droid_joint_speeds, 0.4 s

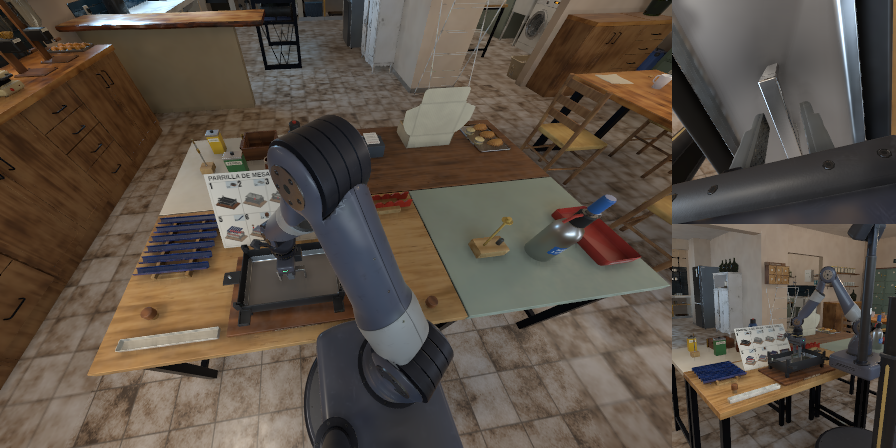R joints -38 41 103 0 36 -52, 368 244 114, 0 0 -100, 100 0 0, 36. Torso joints 534. Base. Head -8 52. Camera 15 144 793, 61 -9 -79, -14 -99 0

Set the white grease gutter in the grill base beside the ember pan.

[-0.01, -0.12, 0.00, 0.00, 0.13, 0.01, 0.67, 0.000, 0.000, 0.000, 0.000, 0.00, 0.00]
